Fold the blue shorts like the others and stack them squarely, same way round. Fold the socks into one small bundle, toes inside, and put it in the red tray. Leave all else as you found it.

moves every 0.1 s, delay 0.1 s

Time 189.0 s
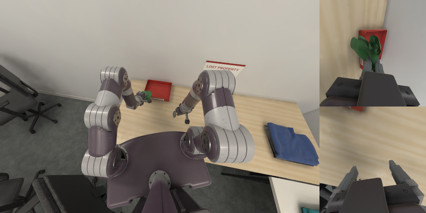C562 R540688332497599515597499525094e540565302 L470688380525563573520423560012e454583327

R525496475497505499500 L506494504502504500500
R523496478497504499500 L505494503501504500500
R520496480497504499500 L504495503501503499500
R516497483498503499500 L504496502501502499500
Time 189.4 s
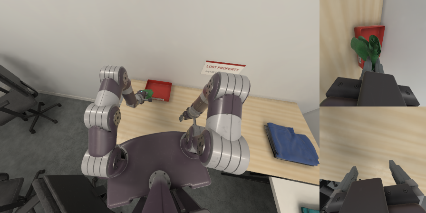C562 R551686322498599511598500518094e546563296 L472686382529562573523422557012e454582327

R510498490 L502498501501501500500
R504498497500501499500
R500499499
hold
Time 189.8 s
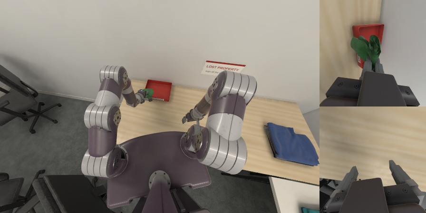C562 R554686319499600509599500516094e548561295 L473685383530562573524421557012e454582327

hold
hold
hold
hold
